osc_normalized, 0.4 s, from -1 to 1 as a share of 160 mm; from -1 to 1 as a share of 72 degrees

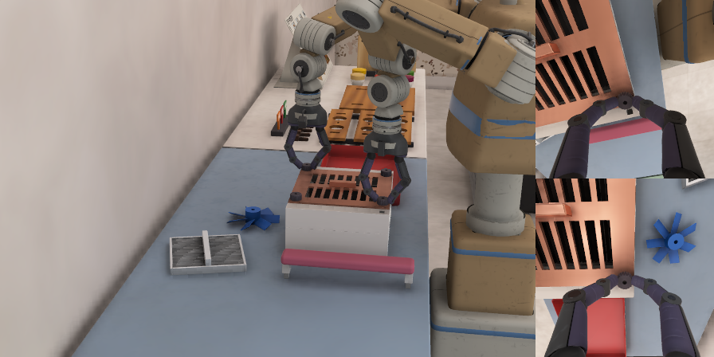R 439 -95 922, 0 0 -100, 100 -7 0, 16, tips 0 -17 145, 0 16 146. L 252 90 922, 0 0 -100, -97 23 0, 17, tips 0 17 145, 0 -16 145. Base. Camera 219 1773 1576, 16 -93 -35, -99 -17 0

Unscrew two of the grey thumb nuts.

[-0.001, -0.004, -0.003, -0.001, -0.005, 0.558, 0.98, 0.000, 0.032, -0.023, 0.000, -0.038, -0.042, -0.003, -0.001, 0.001, -0.001, 0.002, 0.560, 0.97, 0.000, -0.008, -0.006, 0.000, 0.014, -0.013, 0.000, 0.000, 0.000]
